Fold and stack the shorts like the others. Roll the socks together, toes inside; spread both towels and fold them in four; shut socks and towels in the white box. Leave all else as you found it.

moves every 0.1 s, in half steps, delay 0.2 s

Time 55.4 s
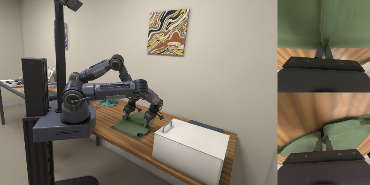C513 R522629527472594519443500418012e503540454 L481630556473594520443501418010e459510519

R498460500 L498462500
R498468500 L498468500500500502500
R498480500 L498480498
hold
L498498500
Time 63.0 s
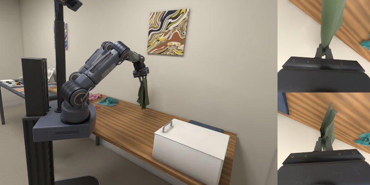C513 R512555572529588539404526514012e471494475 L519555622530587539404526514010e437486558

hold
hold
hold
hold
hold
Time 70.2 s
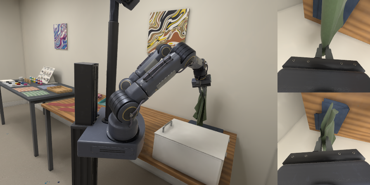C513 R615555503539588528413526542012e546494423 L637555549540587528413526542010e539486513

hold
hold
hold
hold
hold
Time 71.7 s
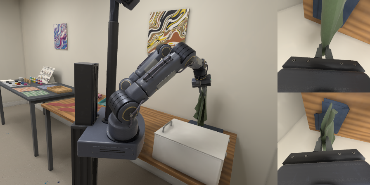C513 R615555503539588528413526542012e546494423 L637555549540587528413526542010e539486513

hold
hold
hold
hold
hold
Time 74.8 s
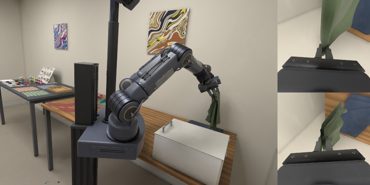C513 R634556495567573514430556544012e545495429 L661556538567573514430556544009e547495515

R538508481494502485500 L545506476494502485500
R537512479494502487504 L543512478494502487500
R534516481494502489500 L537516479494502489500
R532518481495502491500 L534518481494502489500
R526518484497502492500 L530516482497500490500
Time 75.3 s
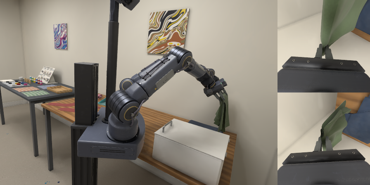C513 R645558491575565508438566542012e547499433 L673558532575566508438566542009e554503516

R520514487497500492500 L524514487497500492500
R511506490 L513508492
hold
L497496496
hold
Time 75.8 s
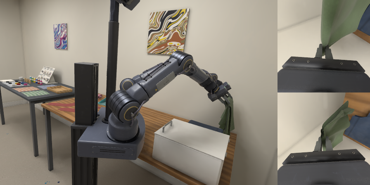C513 R651562488579561506442571540012e548501434 L680563530579562506442571540009e557509516

hold
hold
R498498498
R496498499
hold
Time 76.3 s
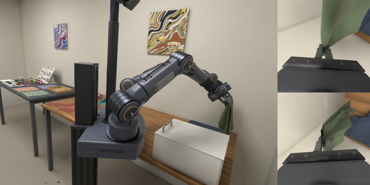C513 R651562488579561506442571540012e548502435 L680562529579562506442571540009e557509516

hold
hold
hold
hold
hold
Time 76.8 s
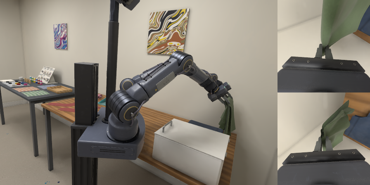C513 R650562488579561506442571540012e548501435 L680562529579562506442571540009e557509516

hold
hold
hold
hold
hold
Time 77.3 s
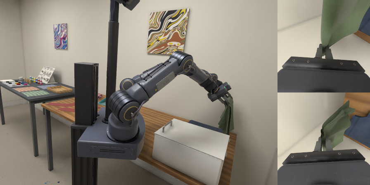C513 R650562488579561506442571540012e548501435 L680562529579562506442571540009e557509516

hold
R494508501500502500500 L492506501
R488516504 L488514504500502500500
R485524506498502500500 L487522506498504500500
R483524508496504501500 L485524508496504501500
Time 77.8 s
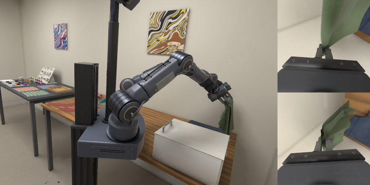C513 R650564488579562505442570541012e548502436 L679564530579562506442571541009e557508517

R483528508496504503500 L481530511496504503500
R481530509496504503500 L481530511
R481530509496504503500 L481530511498504502500
R477530511496506503500 L479530509496506503500
R475532512496506503500 L476530513494506503500
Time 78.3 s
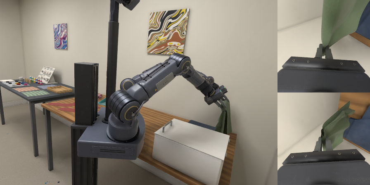C513 R646571491578563501442571540012e548505441 L676571532578563501442571541009e556509523

R475534512494506503500 L473532512494506503500
R474536514494506503500 L473534512494506503500
R472536514494508503500 L474536514494506503500
R472534514494506503500e503526522 L472534516494506503500
R470534514495506505500e503528522 L470534516494508503500
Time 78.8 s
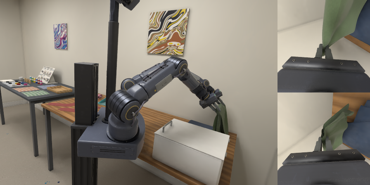C513 R641581495576565494442571540012e546509448 L670581536576565494442571541009e553510533

R470538514495506505500 L468538517494508503500
R468538519494506503500 L468538519494506503500
R466536519496506501500 L466536519494506503500
R464536519494506503500 L466536519494506503500
R465538521494506503500 L465538521494506503500
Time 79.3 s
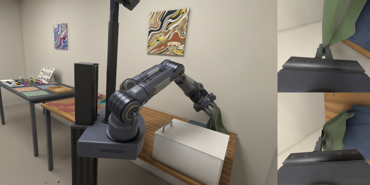C513 R633591500573567487442571540011e545516455 L663591541573567487443571540009e550514545

R465538523494506501500 L465536521494506501500
R463538521496506501500 L463536521496506501500
R463536521496504501500 L463536523496504501500
R463536521496504501500 L463536523496504501500
R463536521496504501500 L463536523496504501500
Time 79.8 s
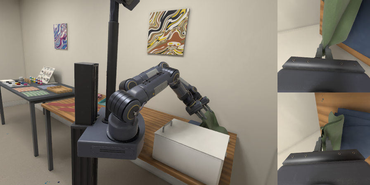C513 R625601506571567480443572540011e542524463 L654601547571567480443572540009e544520557

R463534521496504501500 L463534521496504499500
R463534521496502499500 L463532521496502499500
R463532521498502498500 L463530523496502499500
R462530519498502498500 L465528521
R465526521498502498500 L465526521498502498500
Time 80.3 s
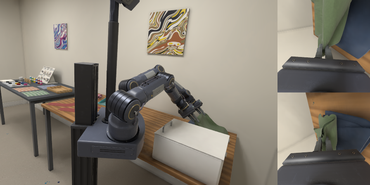C513 R615611513571566475445574539011e537532470 L645610554571566476445574539009e537528568

R465524521496502499500 L465524521498502498500
R466520519 L464520519496502499500
R466520517498502498500 L466518517
R470516516 L470516516498502498500
R470516516498500498500 L470514516
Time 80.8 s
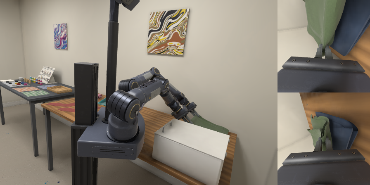C513 R607617519571565473446575538011e532540475 L636617560571565473446575537009e530534575

R473512512498500498500 L474512514498502498500
R475510510 L475510512
R485504506 L485504508
R492500501
L498496498
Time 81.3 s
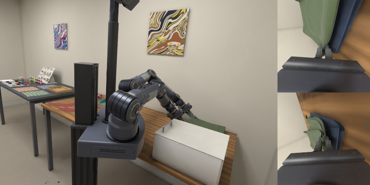C513 R600621523572563471447577537011e529545478 L630621564572563471447576537008e524537579

hold
hold
R498504498 L496506501
R496512499500500500510 L494512501500500500510
R496512499500500500504 L496510501500500500507
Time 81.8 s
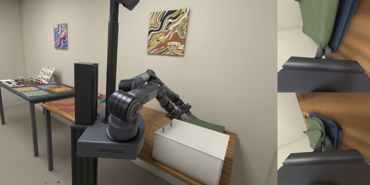C513 R600621523572563471447576537011e528545478 L629621564572563471447576537008e524538579

hold
hold
hold
hold
hold
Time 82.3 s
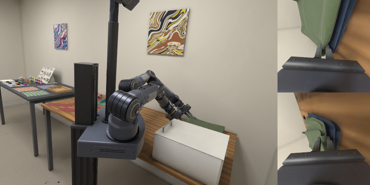C513 R600624523572563471447576537016e528547479 L629623565572564471447576537016e524539580

hold
hold
hold
hold
hold
hold
hold
hold
hold
hold
L498498498
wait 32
R498498498500500498516 L498498498500500500515
hold
R497498496500500500500
R497496496
hold
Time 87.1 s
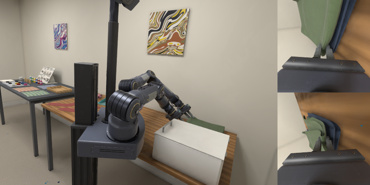C513 R600624523572563471447577536019e528547479 L629623565571564471447576537028e524539580

hold
R498498498
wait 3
R496496499 L496496499
R485490506 L485490506
R472484514 L472482514
R462480519 L464478519
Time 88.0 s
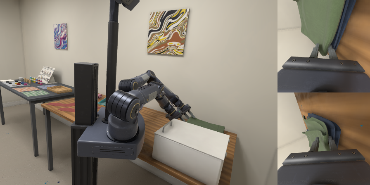C513 R599623523572563471447577537032e528546479 L629623565571564471447576537031e523538580

R462480517 L462480519500500498503
R464480517 L462482519
R464478517500500500505 L464476517500500500506
R466460515 L468458515
R467440511500500500508 L469440510500500500503
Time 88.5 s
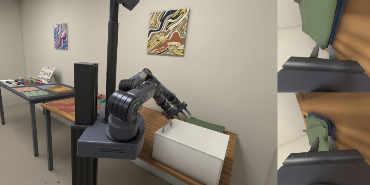C513 R591619529572563471447577536032e523544481 L620619570572563471448577537034e514534583

R471428506 L469430508
R473430506e491454493 L469430506502502500500
R482446499505502503500 L470446504506506503500
R491462491507502507505 L472464500511508509504
R498468486510502511500 L469474494516512512500
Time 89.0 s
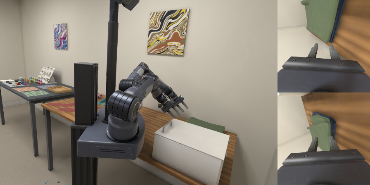C513 R583604532572563471447577537040e520531480 L612604573572564471448576538040e506520581

R498466484512502512503 L465470495520516513504
R498462482512504514500 L459468496524518513500
R498458482512504514504 L455464496526518515503
R497454480514504516500 L451462495527520516500
R497452480515504518503 L449458495527520518504
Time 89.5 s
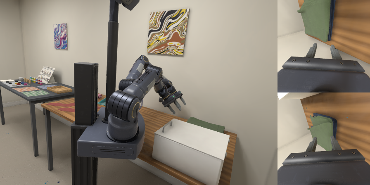C513 R583595529564573476440567545052e524518473 L603596573561575475446563556051e506504572

R497452480515504518500 L449458497529520518500
R497452480514502516504 L449458497529520518503
R497452480517504518500 L449456497529522518500
R497452480515504518503 L449458497527522518504
R497452480514504516500 L451458499527520518500
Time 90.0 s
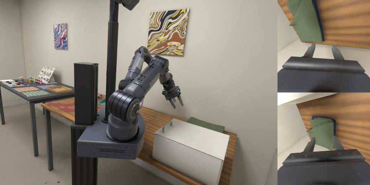C513 R583583524552584485433551554059e529505462 L591586572544589486451537579058e503488559

R495454480512502516503 L453460498527518516500
R496460482512502514500 L457464498524518515500
R498462484512504512500 L462466499522516513504
R498468486510502511500 L465470499518514512500
R496472488508502511500 L471474498516512510500
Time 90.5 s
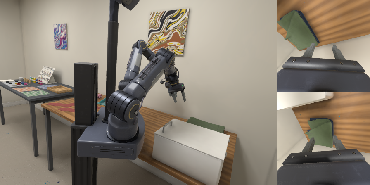C513 R582572520538592495428533561065e533497451 L579576572530595501462511592066e497480549

R497482492 L484484498
R497492496502500502500
L496500499500500502500
hold
R500498498
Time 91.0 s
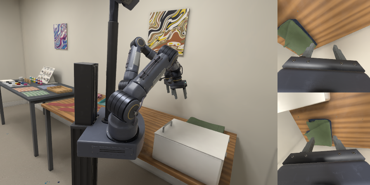C513 R582567518533594499427526564065e534496447 L575572573525597508468501595066e495478546

hold
hold
B496502503
B488506507
L496496499 B478512513
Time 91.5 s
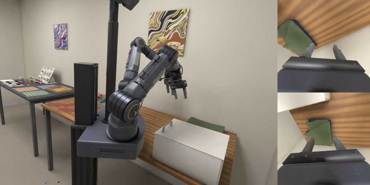C513 R582567518533594499427526563065e534496448 L574572573524597508468500595066e494478546

B469516518
B461520523
B454523527
B448526530
B442528534
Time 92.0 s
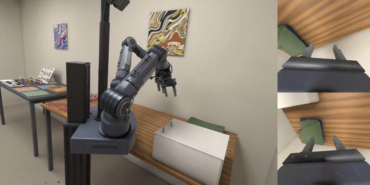C513 R560567534533594501423526558065e517496460 L548572588524597510461500592066e471477555

B439529536
B437530537
L501498496 B435532538
B436532538
B438531537
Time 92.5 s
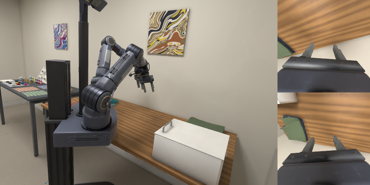C513 R517567559532594505416526548065e484496480 L498572610522597513450500587066e426477568

B440529536
B444527533
B451524529
B459521525
B466517521
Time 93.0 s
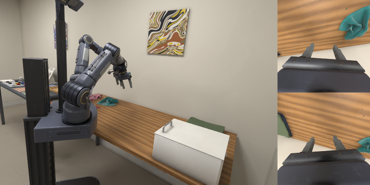C513 R472567577532594509411526537065e450496494 L448572626521597515440500580066e382478575

B473514516
B482509510
B491505505
B496504504
B495510509
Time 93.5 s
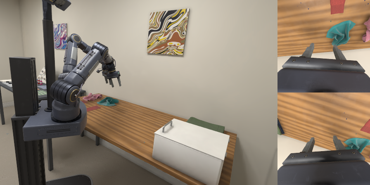C513 R454567583531594511409526533065e436496499 L427572630520597516436500577066e363478576

B490519516
B484528524
B479536531
B474543538
B470549543
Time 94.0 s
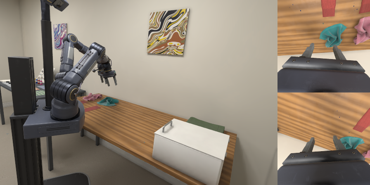C513 R438567595530594513407526526065e425496511 L408572641518597518431500572066e347477583

B467553547
B465557550
B463559553
B462561555
B462561554
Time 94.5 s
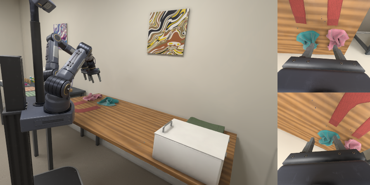C513 R390567623527594518404526510065e392496537 L353572663515597520419500559066e303477595

L503496495502500500500 B462561554
B464557551
B467553548
B470549544
B475542537
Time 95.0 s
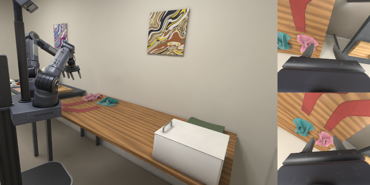C513 R333567642524594523404526492065e351496559 L289572675511597524410500543066e253477598

B479536532
B484528524
L501498496 B489519517
B493511509
hold
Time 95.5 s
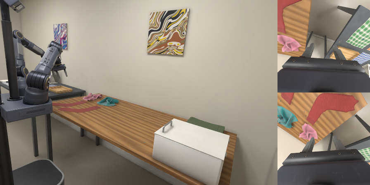C513 R301567649521594525405526482065e328496567 L253572676509597525406500533066e225477597

hold
hold
hold
hold
hold
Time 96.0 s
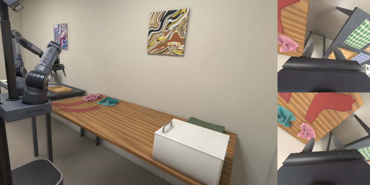C513 R299567649521594525405526481065e326496568 L252572676509597525406500533066e224477596

hold
R525504494501494504500 L513502480498498500497
R549508491501488506496 L525508460496494501495
R573512486501484508500 L537512444494492501500
R581514485501482510494 L542514436492490501500
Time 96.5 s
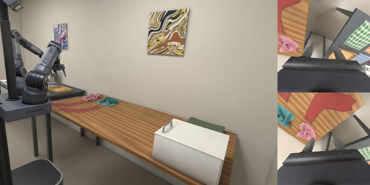C513 R304568648518595526406524478065e331494566 L254573673508597523405500531066e224477595

R591518485502478512500 L545516429490488501500
R595518485500476512494 L548518425488488502494
R605520483500476514500 L553522418488488502500
R607520483502476514496 L555520416488488502494
R608520481502474514500 L555520416488488502500
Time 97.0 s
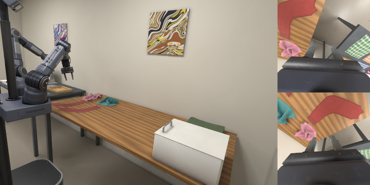C513 R327573645503596529410515460053e354492559 L265578655504599516402501521055e226475592

R606520481502474514497 L555520416488488502496
R604520481502476514500 L553520418490488503500
R598518482502476512496 L550518422490488501497
R595516483500478512500 L546518427490488501500
R587516486499478510500e566550481 L543516431490488501500
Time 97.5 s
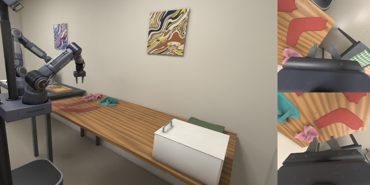C513 R354579641485594529419505441042e377498550 L279584634501600507401500510042e229475594

R571514488501482510500 L538514442492490501500
R561512489501486508500 L532512451492492501500
R533504491501492504500 L516506471
R511500494500496500497 L504500487498500498497
R498498498500500500497
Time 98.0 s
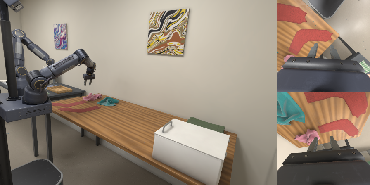C513 R372582638473593527429500430042e389508546 L288587621499600500400499502042e233476600

R498498498500500500497 L498500498500500500500
hold
R500500498
hold
hold
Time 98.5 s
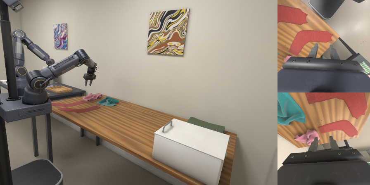C513 R372582638473593526429500430039e389508546 L288587620499600500400499503039e233476600

R498498498
hold
R496498501 L498498500
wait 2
L500500498
hold
R498502500 L500502498
R493516507 L498514500
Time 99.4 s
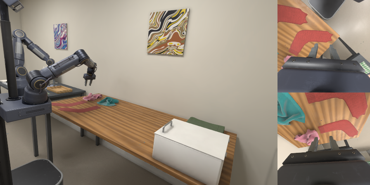C513 R372582638473593526429500430039e389508547 L288587621499600500400499503039e233476600

R486532516 L494530501
R479546523 L492542503e507518537
R476554528 L491550505
R474560532 L489556508
R472566534 L489560508
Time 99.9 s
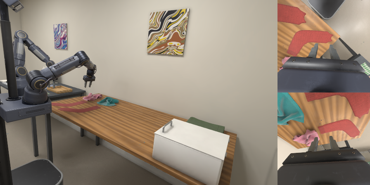C513 R368590642473593526429499430039e388513553 L287594621499600500400499503039e235480607

R469570537 L489564506
R469572537 L489566506
R467574537 L489568506
R469574537 L489568508
R469572537 L489566508
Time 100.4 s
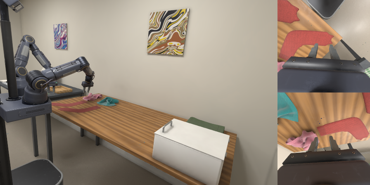C513 R361608652473593526429499430039e383526565 L284611624499600500400499503039e243488619

R473568536 L489562508
R472564532 L491558505e530542540
R476558530 L491552505
R479548525 L492544503
R482542519 L494538503
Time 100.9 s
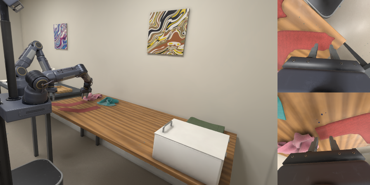C513 R354626662473593526429499430039e375541575 L281628626500600500400500503039e251498630

R489524510 L498522500
R496506503
L499498496
hold
hold
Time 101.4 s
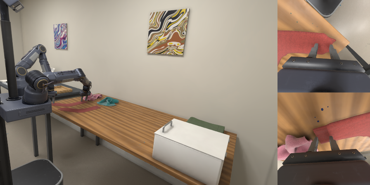C513 R351634666473593526429499430039e371547578 L280634627500600500400500503039e255502633

hold
R502498498
R504496497
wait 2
R499498496
hold
R500504498 L500502498
R500512498 L500506498
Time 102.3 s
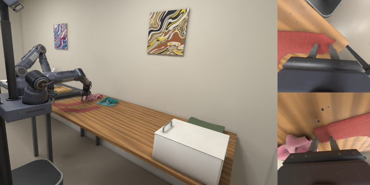C513 R351633666473593526429500430039e371547578 L280634627500600500400500503039e255502632

R499512496 L500508498
hold
hold
R500500498
R500500498
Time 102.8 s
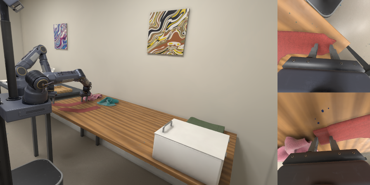C513 R351635665473593527429500430039e371548578 L280636627500600500400500503039e255503633

hold
hold
hold
R499500496
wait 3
R500504498 L500502498
R500506498 L500504498
L502504498
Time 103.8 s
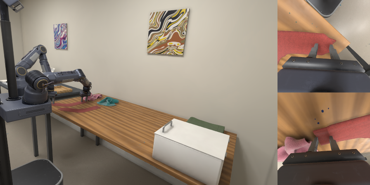C513 R351636666473593527429500430039e371549578 L280636627500600500400500503039e255503633

hold
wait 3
L500502498
L500504498
hold
hold
